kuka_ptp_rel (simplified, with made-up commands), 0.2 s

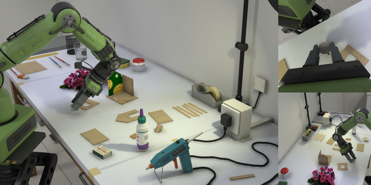R joints 57 54 9 94 -11 72 26, 251 -199 45, -29 60 -74, 90 43 0, 35. Torso joints 129. Camera -997 -800 686, 88 24 -41, 25 -97 -4

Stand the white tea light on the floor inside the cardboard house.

PTP_REL {A1 7.38, A2 1.67, A3 7.33, A4 -3.69, A5 -0.16, A6 0.77, A7 9.99}
GRIP(33.5)
